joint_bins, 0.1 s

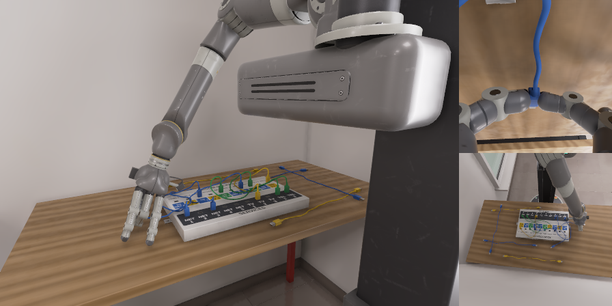R joints 8 75 32 102 -53 8 -121, 514 287 36, 1 44 -90, -99 14 6, 7, tips 0 -17 157, 30 109 169, 0 12 158, -30 95 176. Torso joints 967. Base. Camera -218 405 404, 83 -50 -23, -52 -85 -1

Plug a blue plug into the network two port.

120 112 126 134 130 143 133 0 128 128 128 128 128 128 128 128 128 128 128 128 128 128 128 128
